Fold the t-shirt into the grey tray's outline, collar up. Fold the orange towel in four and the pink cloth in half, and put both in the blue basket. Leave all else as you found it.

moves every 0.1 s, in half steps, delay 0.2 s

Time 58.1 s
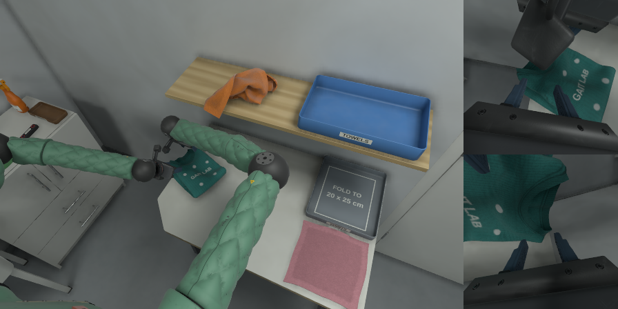C553 R433760456512596526411499546053e514672356 L418760429530576558588500453054e282678395

R537500490485522511500 L506502498483524514500
R525504488485522511500 L504502499482522514500
R517508486484520509500 L501506497482520514500
R506522487486516509500 L502518499483516512500
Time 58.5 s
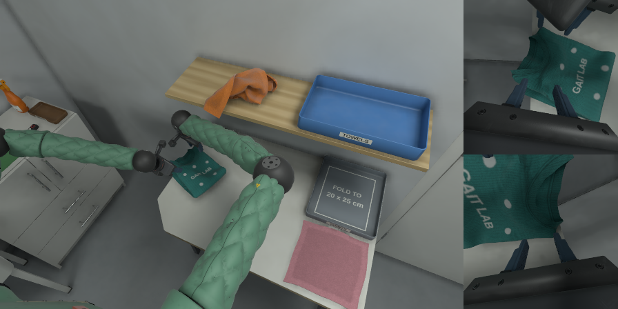C553 R441761455508599514421498561050e517674354 L419761429531585542579501439051e284669397

R498534488490512507500e477534507 L502532499485512511500e537500516
R498540488492508507500e479534507 L500536500490508509500e535506510
R498532488496504506500 L500530500494504508500
R502516487499504503500 L501516491497504505497
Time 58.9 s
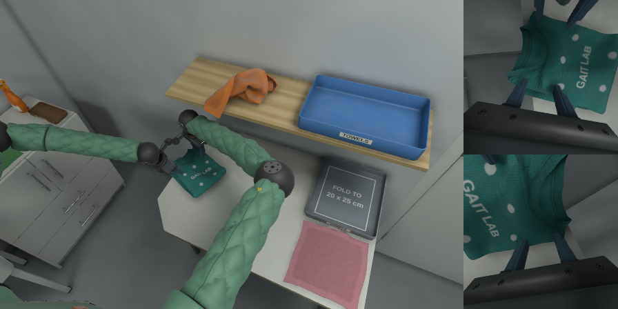C553 R443766453502600502429500571050e517679354 L419766429528592527571499429051e289665399

R507500481500504500500 L503500484500504500509
R510496472500506500500 L505496475500506500500
R512496465500508500500 L506498473500508500500
R516498463500508500500 L507498470500508500500
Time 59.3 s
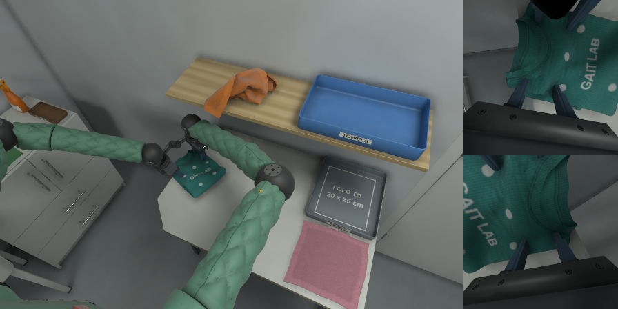C553 R443771450500600500432500573050e518682353 L420770428525594523568500427048e291666400

R514498466500508500500 L507498470500508500500
R514498464500510500500 L508498472500510500500
R511498463500510500500 L506498473500510500500
R513498462500510500500 L505498471500510500500e514502504
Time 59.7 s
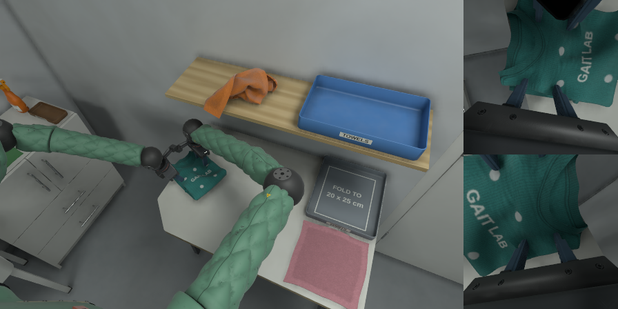C553 R445771444500600500436500577050e524681348 L421770423527594522564500423050e291667399

R513496462500510500500 L505498471500512500500
R513496462500512500500 L504496473500512500500
R511498463500512500500 L502496474501512502500
R509498463500512500500 L502498474501512502500
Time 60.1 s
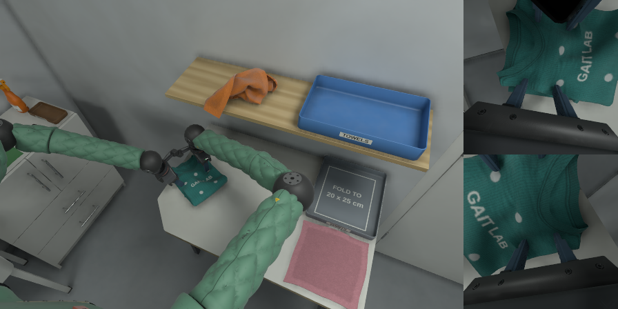C553 R448771435500600501443500582050e530681344 L422770417529594519557499418050e291666400

R511498463498512501500 L503498476500512500500
R509498462498512501500 L503498476500512500500
R509498463500512500500 L503498476500512500500
R507498464500512500500 L503496476500512500500
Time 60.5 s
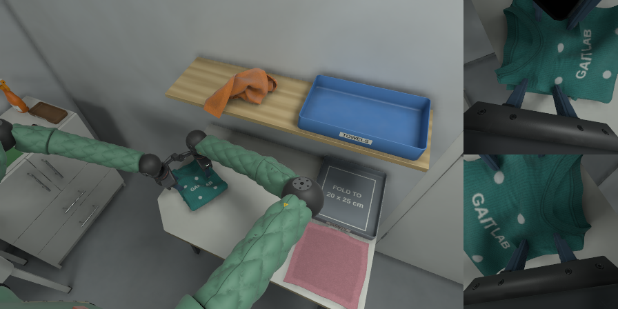C553 R450771429500600501450499587050e536681340 L422770412530594517550500413050e291666400

R505498465500514500500 L501498479500514500500e509496503
R507498468500512500500 L500498481500512500500
R504498473500510500500 L499496484500510500500
R504498480498508501500 L500498487500508500500
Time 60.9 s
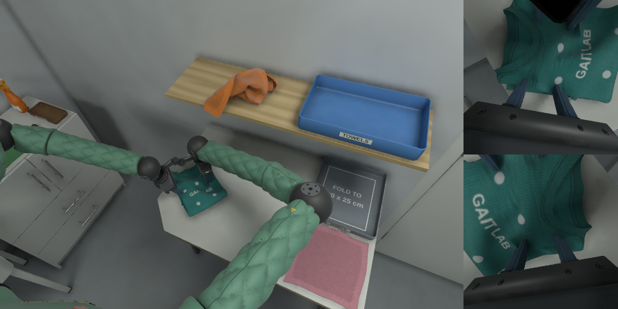C553 R452771420500600501460500592050e541681335 L423770407532594514540500408050e291665400

R502498487498506501500 L499498492500506500500
R501498491 L500498494
hold
hold
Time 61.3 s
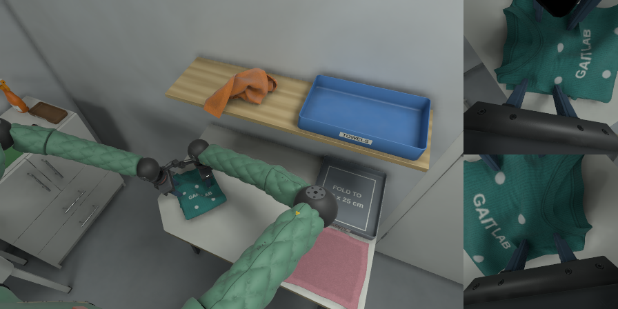C553 R453771416500600500466500594050e543681333 L423770405532594512534500406050e291665399

hold
R499490498 L499492498
R499482498e494490508 L499484498
R500474500e494488508 L499476498
R499470503 L500472500
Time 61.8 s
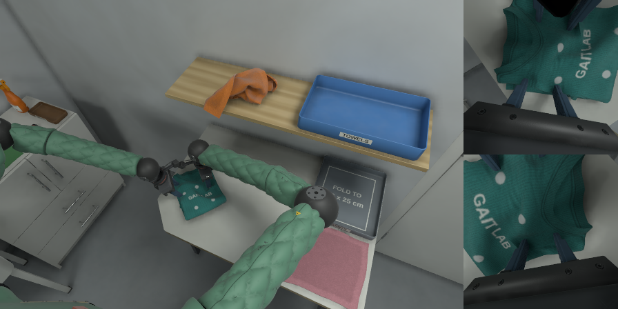C553 R453771415500600500466500594050e543681333 L423770404532594512534500406050e290664399

R500474513502498499500 L503478510500498500500
R500486521502496499500 L504486518500496500500
R499494523500496500500 L502494520500496500500
R499498523 L502498520
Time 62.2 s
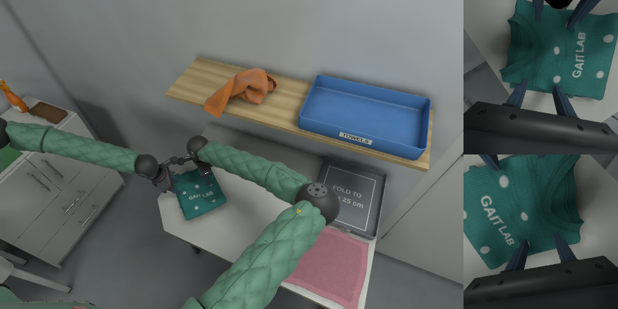C553 R453765417500600500466500594050e543678334 L423765406532594512535500406050e290662399

R499500517500498500500 L501500516500498500500
R499502511 L501502510
R499512504 L501512502e516506505
R500524500 L499524498
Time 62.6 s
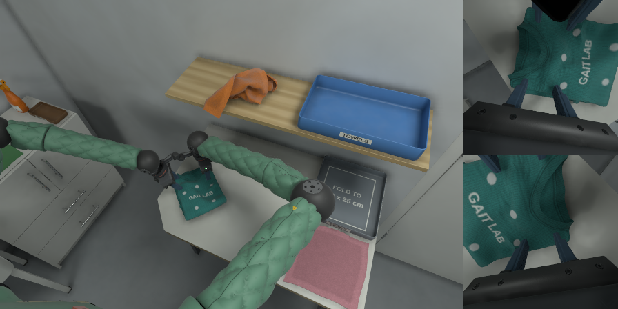C553 R453765422500600500464500593050e541678336 L423765410532594512536500407050e290662399

R501526497 L501524497
R501520497 L502520499
R501514497 L500512500
R501508497 L499508496
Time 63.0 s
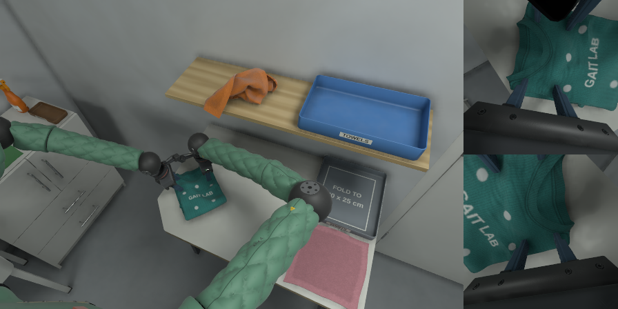C553 R453769423500600500463500593050e539681337 L423769411532594512537500407050e291664400

R501504497500498500497 L499506496
R501502497500498500509 L499504498
R499502498500500500500
R499502498500500500496 L499502498501500502494
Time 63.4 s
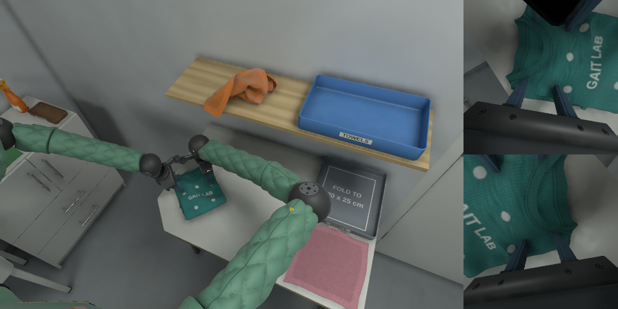C553 R453772423500600500463500593050e539682337 L424771411532594512537500407050e292665400

hold
hold
L499502498500500500497
hold
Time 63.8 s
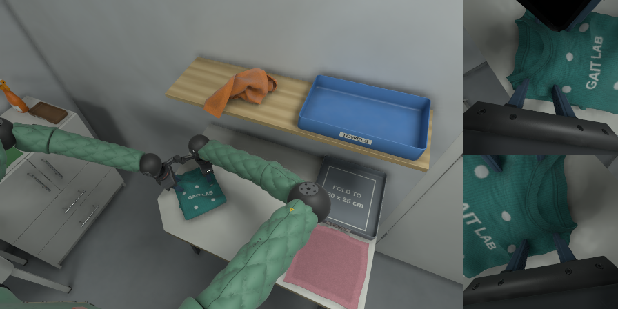C553 R453772423500600500463500593044e539682337 L424771411532594512537500407045e292665400

hold
R501502497500500500493 L499502498503500501495
hold
hold
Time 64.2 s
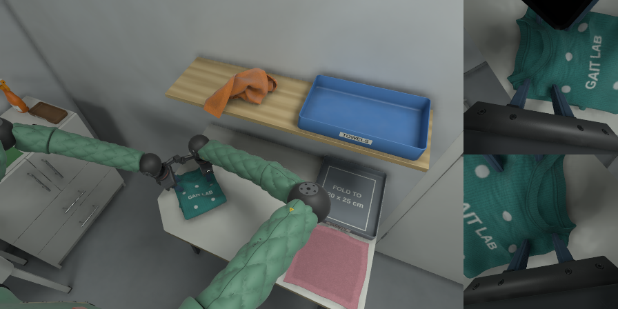C553 R453772423500600500463500593044e539682337 L424771411532594512537499407042e292665400

hold
R501502497500500500493 L499502498500500500494
hold
L499502498500498500497
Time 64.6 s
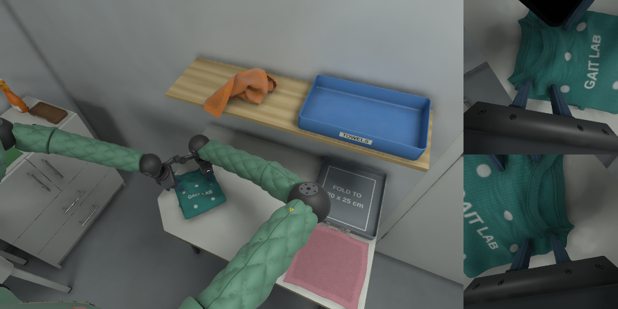C553 R453772423500600500463500593032e539682337 L424771411532594513537500407032e292665400

hold
R501502497500502500493 L499502498501500502495
hold
hold
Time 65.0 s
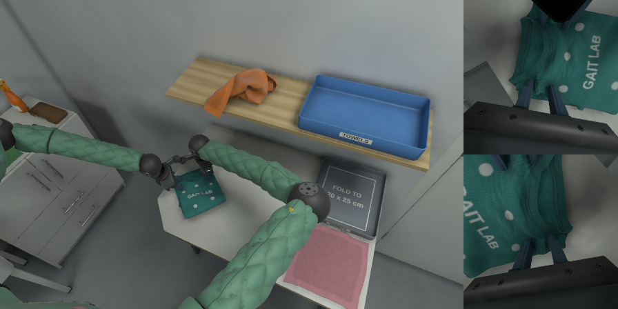C553 R453772423500600500463500593025e539682337 L423771411532594513537500407026e292665400

hold
R501502496500500500493 L499502498500500500493
hold
hold
hold
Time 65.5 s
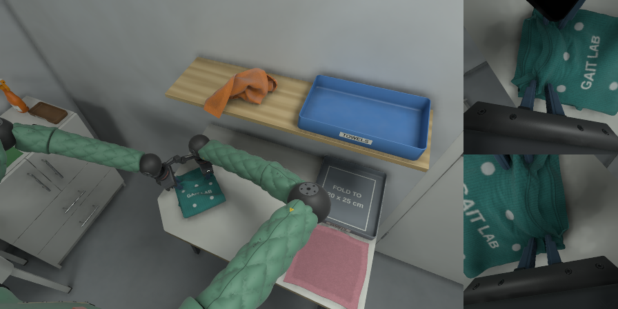C553 R453772423500600500463500593019e539682337 L423771411532594512537500407020e292665400

R501502497500500500493 L499502498500500500492
hold
hold
hold
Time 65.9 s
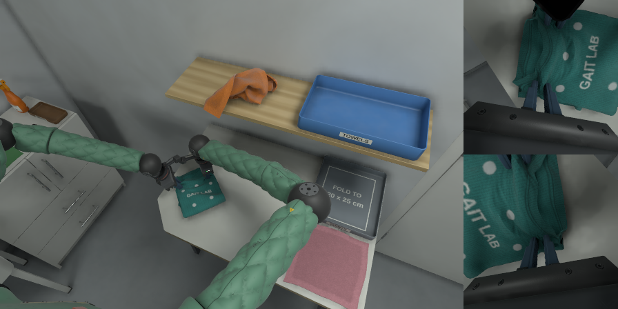C553 R453772423500600500463500593013e539682337 L423771411533594512537499407014e292665400

R501502497500500500493 L499502498503500501493
R501502497500500500493 L499502498503500501493
hold
hold
hold
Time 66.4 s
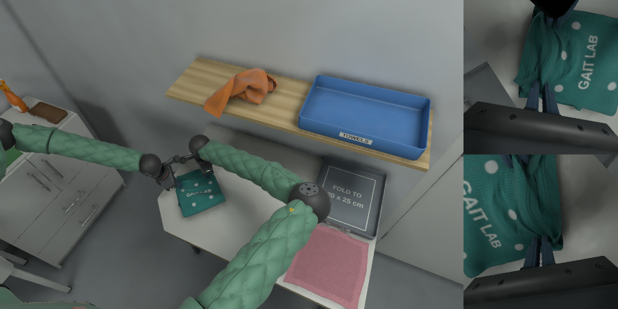C553 R453772423499600500463500593006e539682337 L423771411532594513537500407008e292665400

R501502496499500498490
hold
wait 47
R501500497500500500514 L501500497498500501510
R501498497500500500524 L501500497498500501520
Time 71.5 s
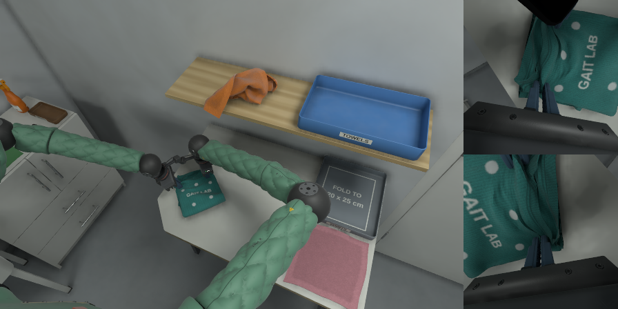C553 R453772423500600500463500593004e539682337 L423771411532594513537500407008e292665400

R501498497 L499500498
hold
hold
R501498497500500500510 L501498496503500501510
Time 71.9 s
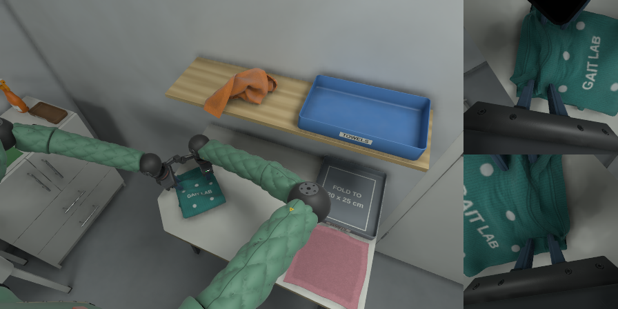C553 R453772423500600500463500593027e539682337 L424771411532594512537499407028e292665400

hold
R501500497500500500509 L499500498500500500509
L499500498
R499500498 L499500498500498500500
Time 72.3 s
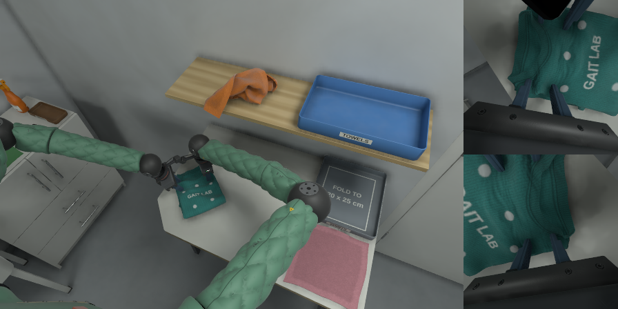C553 R453772423500600500463500593045e539682337 L424771411532594513537500407046e292665400

R494500500500496500500 L497500497500496500500
R489500504500490500500 L492500496500492500500
R482498508500486500500 L488498495500486500500
R476498510500484500500 L484498495500484500500
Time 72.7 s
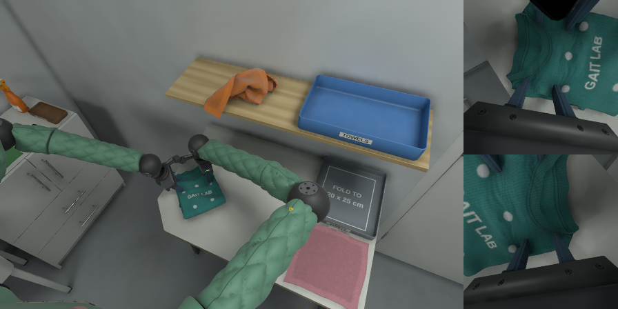C553 R452772424500600500461500592046e539682337 L423771411532594513539500408046e291665400

R470500512502482499500 L484500495500482500500
R470500512502482499500 L484500495501482502500e500506500
R472498511500482500500 L484500495501482502500
R472498511500480500500 L484500495500482500500
